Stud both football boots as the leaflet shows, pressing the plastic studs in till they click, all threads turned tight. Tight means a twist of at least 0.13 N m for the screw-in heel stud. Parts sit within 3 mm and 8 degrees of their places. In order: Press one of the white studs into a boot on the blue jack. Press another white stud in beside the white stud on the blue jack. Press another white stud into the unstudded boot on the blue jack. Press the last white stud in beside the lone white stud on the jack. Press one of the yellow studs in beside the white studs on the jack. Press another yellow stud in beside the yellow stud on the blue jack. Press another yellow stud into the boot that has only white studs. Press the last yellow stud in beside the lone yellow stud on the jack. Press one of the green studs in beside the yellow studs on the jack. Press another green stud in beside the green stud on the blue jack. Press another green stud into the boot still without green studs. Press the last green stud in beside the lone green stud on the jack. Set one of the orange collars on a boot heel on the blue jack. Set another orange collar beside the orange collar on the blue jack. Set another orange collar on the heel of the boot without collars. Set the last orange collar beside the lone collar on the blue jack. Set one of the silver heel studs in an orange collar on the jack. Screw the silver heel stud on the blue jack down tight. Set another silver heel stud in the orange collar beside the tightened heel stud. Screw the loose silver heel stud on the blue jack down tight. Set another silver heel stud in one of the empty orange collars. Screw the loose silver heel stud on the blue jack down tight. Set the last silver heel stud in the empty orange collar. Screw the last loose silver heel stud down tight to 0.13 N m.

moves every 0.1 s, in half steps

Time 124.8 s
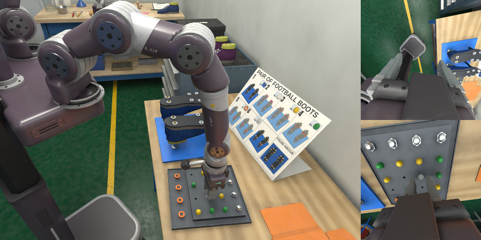C538 R528671365500600501518501402029e507546369 L428587496500600500599500485094e386484464

hold
hold
hold
hold
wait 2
R498508500
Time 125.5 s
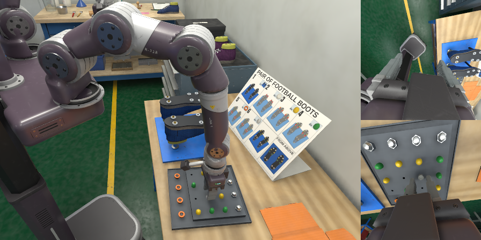C538 R528671365500600500518500402029e507547369 L428587496500600500599500485094e386484464

R498520500
R498526500
R500522500
R498512500
R498502500
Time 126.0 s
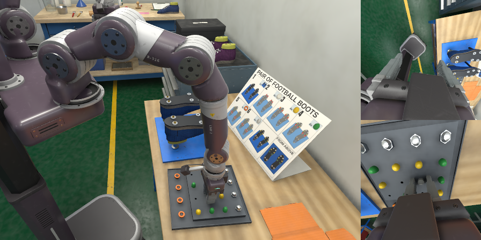C538 R529677365500600500518500402029e508553369 L428587496500600500599500485094e386484464

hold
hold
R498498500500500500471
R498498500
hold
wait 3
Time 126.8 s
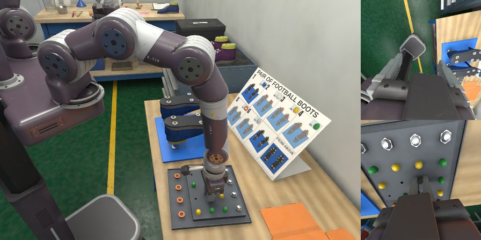C538 R529677365500600500518500402014e508553369 L428587496500600500599500485094e386484464

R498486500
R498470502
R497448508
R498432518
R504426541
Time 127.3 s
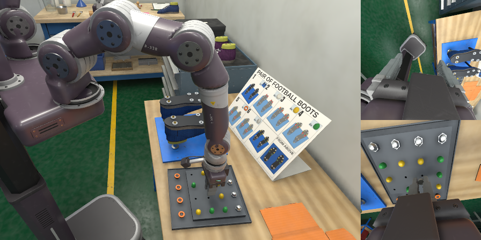C538 R529669366500600500518500402015e506544371 L428587496500600501599500485094e386484464

R509428565
R510434577
R512436582
R511438584
R511436584
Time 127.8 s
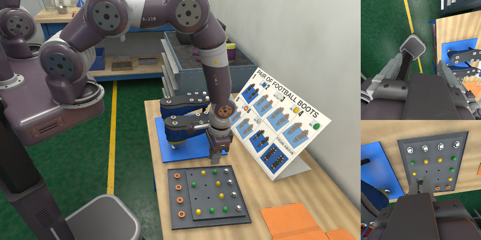C538 R533650386500600499518499402014e503529386 L428587496500600500599500485094e386484464

R510438581
R511438584
R511442588
R511450590
R514464596
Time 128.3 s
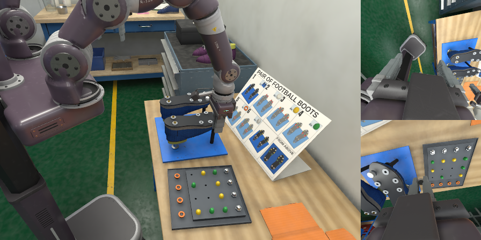C538 R536635409500600499518499402014e497520400 L428587496500600501599500485094e386484464

R514482598
R512494594
R512504580
R507516549
R500520520
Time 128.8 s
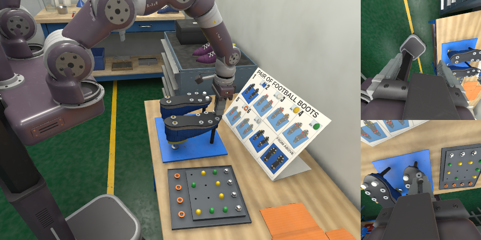C538 R541634430500600499518499402014e497525412 L428587496500600500599500485094e386484464

R497514506
hold
hold
hold
hold
hold
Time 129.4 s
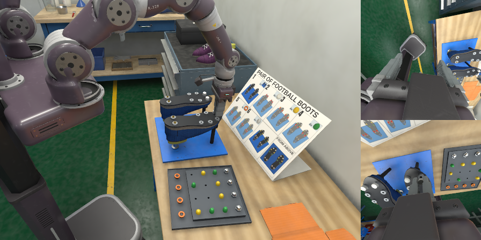C538 R541636431500600500518500402014e498527412 L428587496500600500599500485094e386484464

hold
R498508500
R498518500
R496518500
R498512500
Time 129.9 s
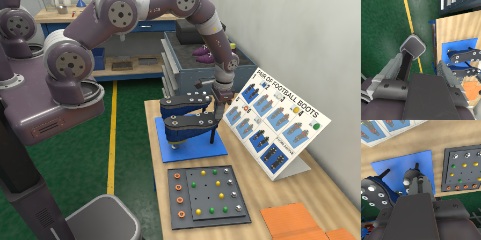C538 R541640431500600500518500402014e498529413 L428587496500600500599500485094e386484464

R498508500
R498506500
hold
hold
hold
R498506500
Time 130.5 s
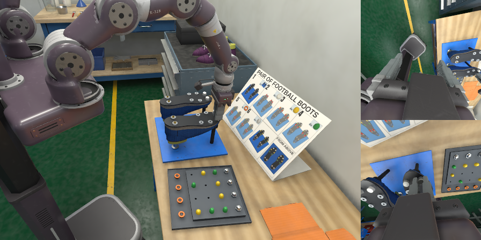C538 R541641431500600500518500402014e499530413 L428587496500600500599500485094e386484464

R498514500
R498520500
R498526500
hold
R498524500
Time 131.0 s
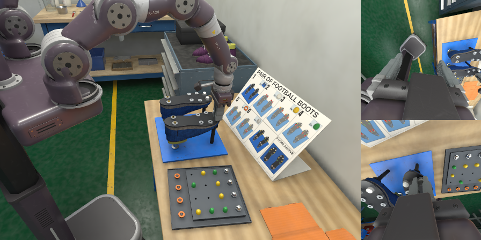C538 R541641431501600500518500402014e499531413 L427587496501600501599499485094e387484464

hold
hold
R498506500
R498494500
R498492500
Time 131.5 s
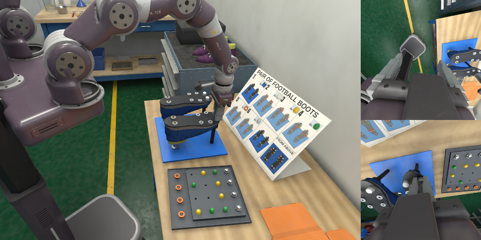C538 R541642431500600499518500402014e499531413 L428587496500600500599500485094e386484464

hold
hold
hold
R498492500500500500515
hold
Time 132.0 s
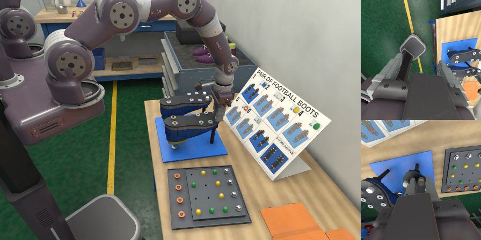C538 R541641431500600500519500402029e499530413 L428587496500600500599500485094e386484464

hold
hold
R496496500
R498486500
R496476496
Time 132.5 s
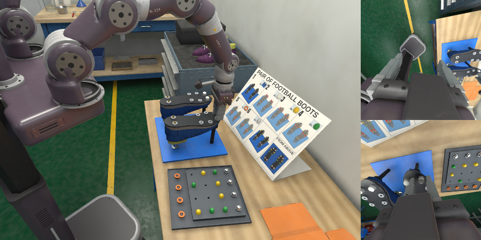C538 R541639431500600500518500402029e498529413 L428587496500600500599500485094e386484464

R489468473
R479466448
R470480422
R465500406
R467526408e513492453 Le502502502
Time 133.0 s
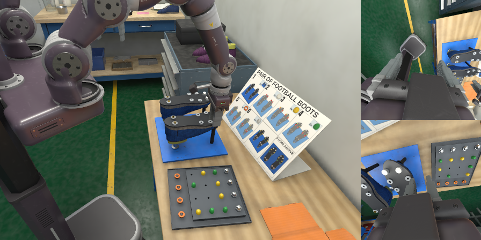C538 R535635416500600500518500402029e496520404 L428587496500600500599500485094e386484464

R470550417
R473570429
R476580439
R480584444
R478586445
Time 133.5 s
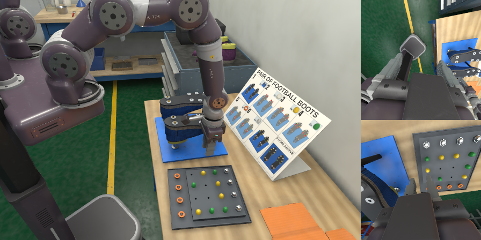C538 R528656396499600500518500402029e503531394 L428587496500600500599500485094e386484464

R482582458
R487574472
R491558485
R497534494
R498514498
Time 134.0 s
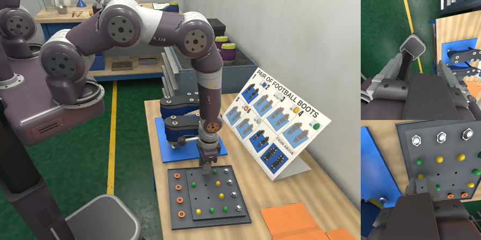C538 R526671390499600500519500402029e508546390 L428587496500600500599500485094e386484464

hold
hold
hold
hold
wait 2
R498510502
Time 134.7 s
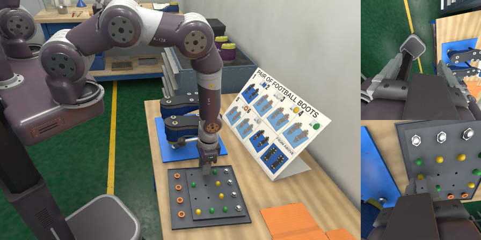C538 R526672391500600500518500402029e508546390 L428587496500600500599500485094e386484464

R498520502
R498524500
R498522500
R498514500
hold
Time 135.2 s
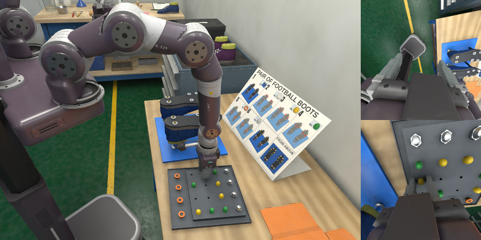C538 R526677391500600500518500402029e508552390 L428587496500600500599500485094e386484464

hold
hold
R498496500500500500471
hold
R498498500
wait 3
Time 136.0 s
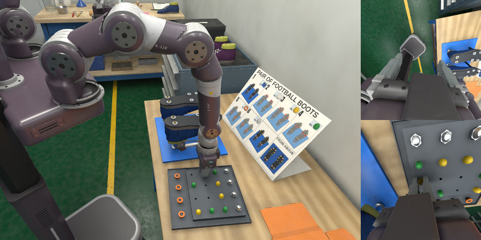C538 R526677391500600500518500402014e508552390 L428587496500600500599500485094e386484464

R498486500
R498468500
R497442506
R495420512
R495408528
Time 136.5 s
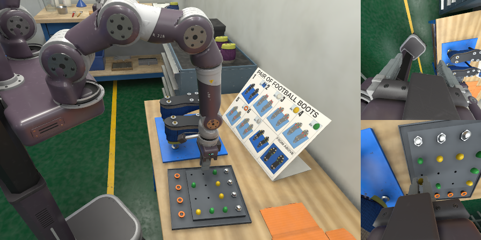C538 R526666392500600500518500402014e506541391 L428587496500600500599500485094e386484464

R494402542
R495402548
R495404552
R494412562
R493420572
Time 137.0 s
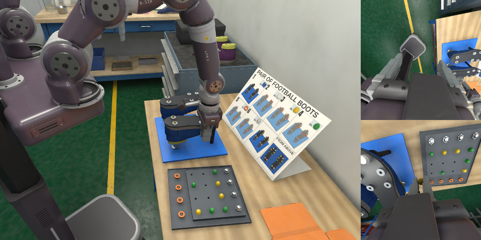C538 R525641405500600500518499402014e497520399 L428587496500600500599500485094e386484464

R493438586502498500500
R492460598
R493480606
R493494610
R492500612
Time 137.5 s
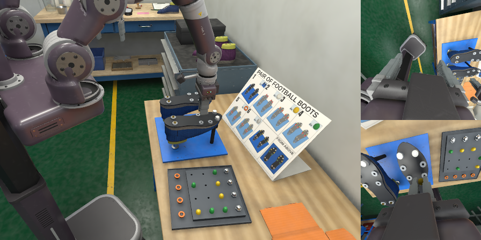C538 R525632430500600499519499402014e490516413 L428587496500600501599500485094e386484464

R492500612
R491498610502500500500
R491498608
R491500610
R493500608
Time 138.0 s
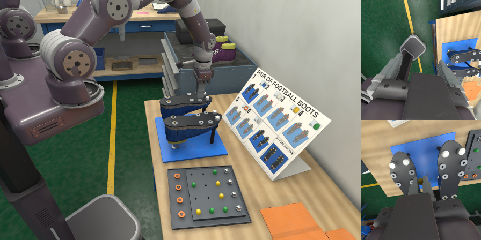C538 R524632460500600499519499402014e486524429 L428587496500600501599500485094e386484464

R491502602
R493506590
R494514558
R495520526
R497514508
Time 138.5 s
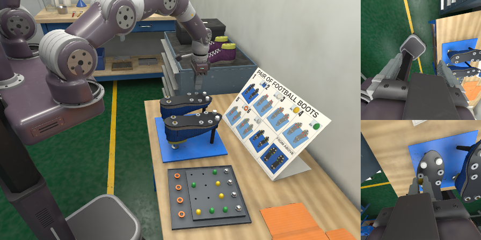C538 R523635479500600500519500402014e484535438 L428587496500600500599500485094e386484464

hold
hold
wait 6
R498498498
hold
hold
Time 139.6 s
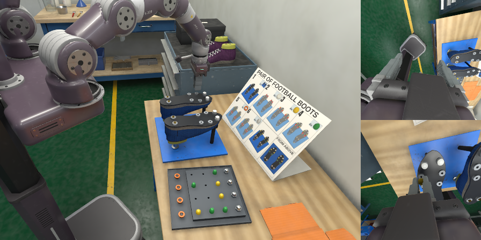C538 R523636479500600500519500402014e484536439 L428587496500600500599500485094e386484464

hold
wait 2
R498508496
R498518496
R498518498
R498514498
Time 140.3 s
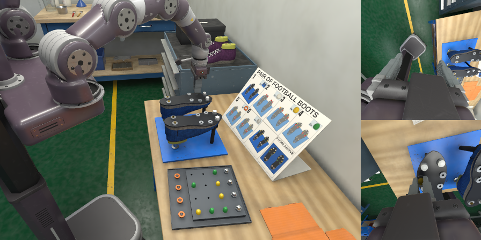C538 R523640479500600500519500402014e485538439 L428587496500600500599500485094e386484464

R498510498
R498506498
R498502498
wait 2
R498508498
R498516498
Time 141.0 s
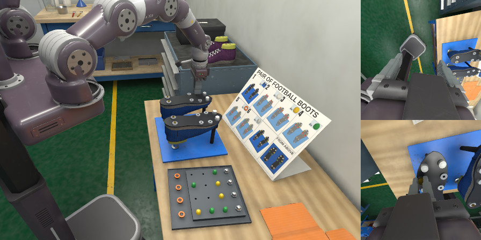C538 R523641479500600500519500402014e485540439 L428587496500600500599500485094e386484464

R498524498
R498528498
R498530498
hold
hold
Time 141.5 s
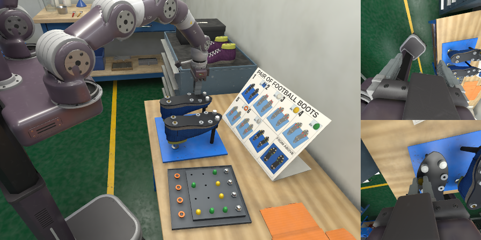C538 R523642479501600500519500402014e485541439 L427587496501600501599499485094e387484464

hold
R498510498
R498494498
R498492498
R498490498
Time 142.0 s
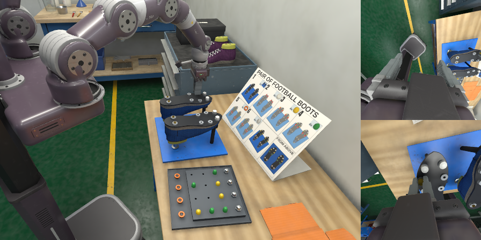C538 R523642479500600499519500402014e485540439 L428587496500600500599500485094e386484464

hold
hold
R498490498500500500515
hold
hold
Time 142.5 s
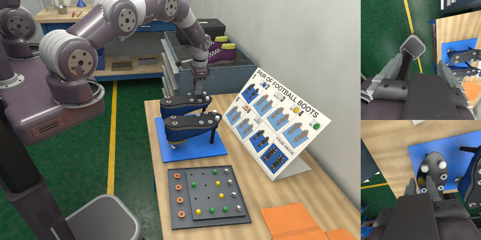C538 R523641479500600500519500402029e485539439 L428587496500600500599500485094e386483464

hold
hold
R498488500
R499474494
R501464474
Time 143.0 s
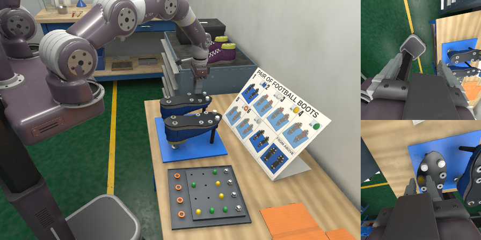C538 R523638478500600500519500402029e485537439 L428587496500600500599500485094e386484464

R505462448
R512474423
R516490405
R517498397
R517498395
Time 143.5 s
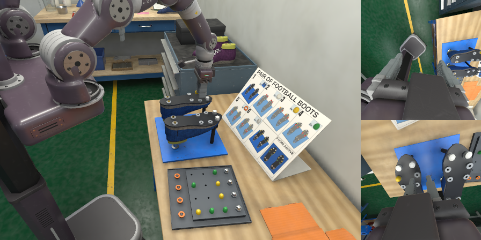C538 R526633458500600501519501402029e488525427 L428587496500600500599500485094e386484464

R515498395
R515498397
R515498395
R515498393
R517500395
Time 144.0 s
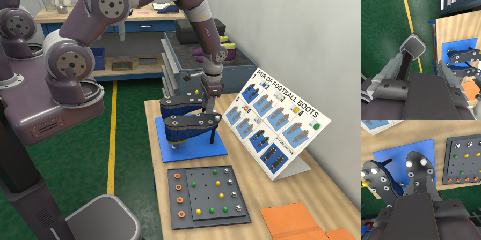C538 R530633430500600501519501402029e493519412 L428587496500600500599500485094e386484464

R517506397
R514518399
R514530403
R513546411
R515560417
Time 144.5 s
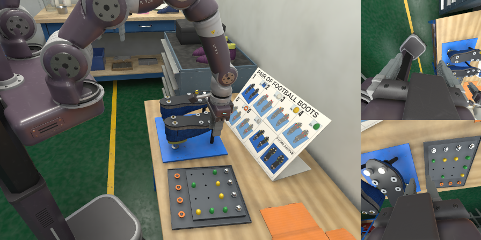C538 R534639404500600501519501402029e499522397 L428587496500600500599500485094e386484464

R512570421
R512574423
R510572427
R509572431
R508572445
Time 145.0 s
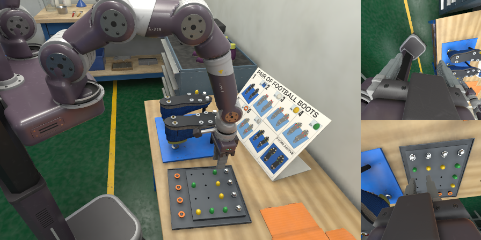C538 R538659384499600501519501402029e507539384 L428587496500600500599500485094e386484464

R504570460
R500554478
R499534492
R498516500
hold
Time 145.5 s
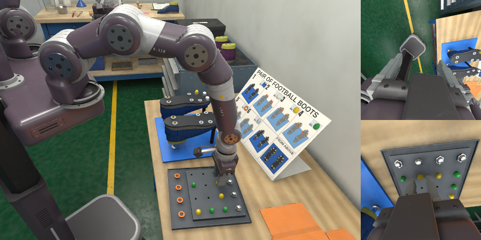C538 R539671379500600500519501402029e509550380 L428587496500600500599500485094e386484464

hold
hold
hold
hold
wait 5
R496510502
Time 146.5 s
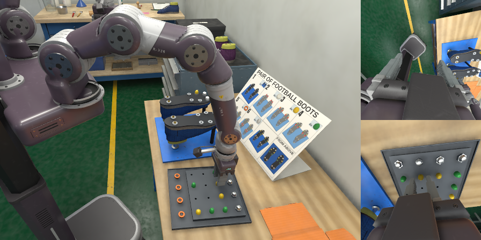C538 R539671379500600500519500402029e509550380 L428587496500600500599500485094e386484464

R496520502
R496524500
R498522500
R498512500
R498502500
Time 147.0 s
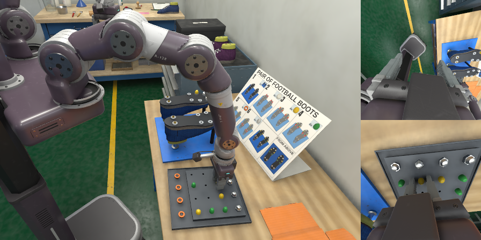C538 R538677379500600500519500402029e510556380 L428587496500600500599500485094e386484464

hold
hold
R498496500500500500471
hold
hold
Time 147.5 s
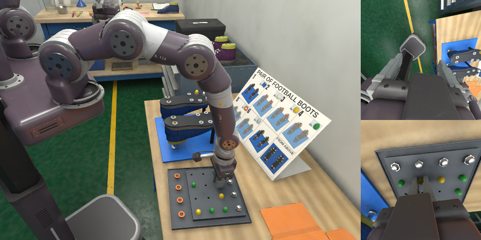C538 R538677379500600500519500402014e510556380 L428587496500600500599500485094e386484464

hold
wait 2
R498486500
R498472502
R495448506
R494428516e499430512 Le500500498
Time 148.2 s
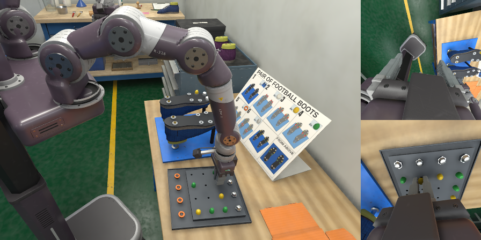C538 R538673379500600500519500402014e509550381 L428587496500600500599500485094e386484464

R492418535
R488418553
R487418565
R485420569
R487422569
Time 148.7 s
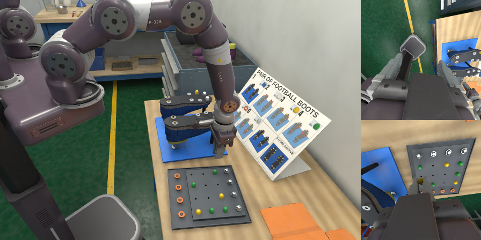C538 R536650393500600500519500402014e505530390 L428587496500600500599500485094e386484464

R487422571
R486428577
R483438583
R483454591
R482470597
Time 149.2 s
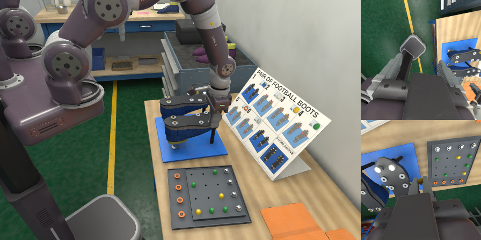C538 R533633414500600500519500402014e496517403 L428587496500600501599500485094e386484464

R482484601
R481494605
R481498605
R479500604
R479500602
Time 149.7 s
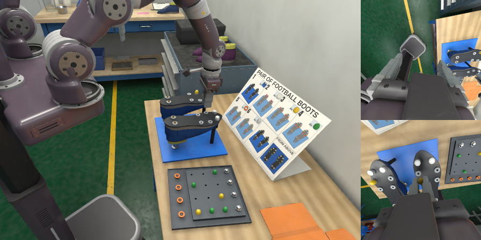C538 R529631441500600499519499402014e491520419 L428587496500600501599500485094e386484464

R481502603
R482506595
R484510579
R491516549
R494522519
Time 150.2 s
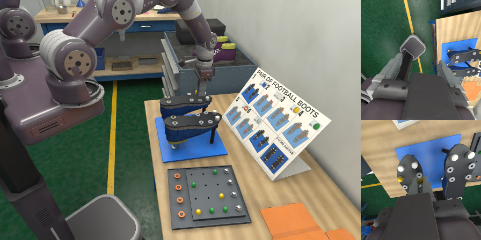C538 R526634463500600499519499402014e487528431 L428587496500600500599500485094e386484464

R498514504
hold
R498500500
hold
R498498500
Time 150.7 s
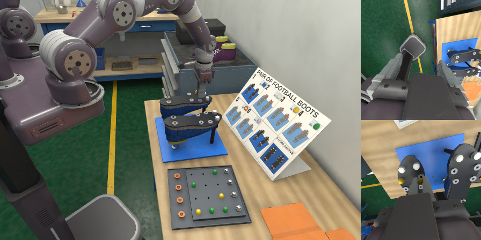C538 R526636464500600500519500402014e488530431 L428587496500600500599500485094e386484464

hold
hold
hold
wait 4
R498508498
R496518498
